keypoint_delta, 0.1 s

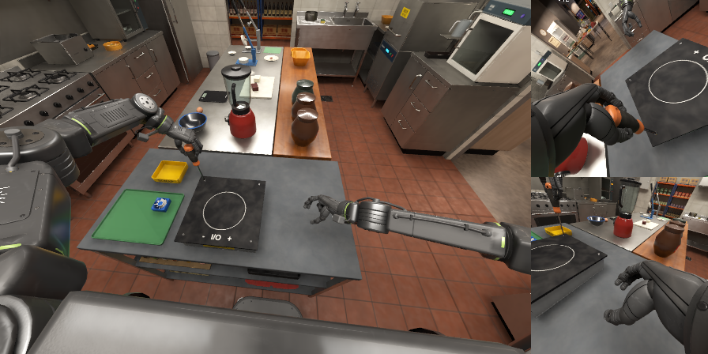R 152 547 275, -52 85 -8, -15 -1 99, 44, tips 12 11 104, 20 67 105, 5 68 105, -8 34 55, -18 33 50. L -278 468 483, -1 100 0, -100 -1 -6, 26, tips 12 -18 104, 20 -56 105, 5 -57 105, -9 -36 47, -18 -35 43. Base. Head 6 52. Camera 720, 0 78 62, 100 0 0

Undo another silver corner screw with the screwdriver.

R499500500501500496500500505t500500500i500500500m500500500r500500500l500500500 L503501499520500486482499512t503479494i499510498m500509497r500501500l500500500 B500500500
